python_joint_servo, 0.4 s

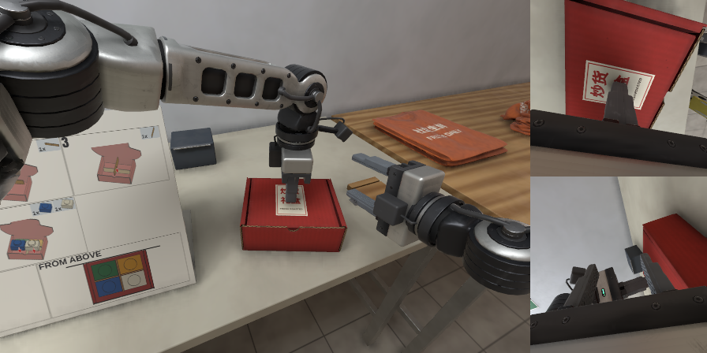R joints 100 72 -121 138 -18 -43 17, 467 -166 144, 90 41 -17, -17 -2 -98, 61. L joints 110 -4 -116 64 -60 76 -32, 489 -53 82, 1 0 -100, -100 3 -1, 0. Torso joints 303. Base. Head 0 36. Camera 127 0 392, 81 0 -59, 0 -100 0
right.servo_j([1.750, 1.251, -2.119, 2.416, -0.320, -0.743, 0.305])
right.gripper.move(0.061)
left.servo_j([1.920, -0.075, -2.022, 1.115, -1.040, 1.328, -0.555])
left.gripper.move(0.000)
torso.move(0.303)
base.move(0.000, 0.000, 0.000)
head.move(-0.002, 0.628)

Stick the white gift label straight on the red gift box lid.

right.servo_j([1.867, 1.396, -2.096, 2.274, -0.191, -0.399, 0.217])
right.gripper.move(0.060)
left.servo_j([1.947, -0.056, -2.010, 1.172, -1.035, 1.328, -0.523])
head.move(-0.005, 0.630)
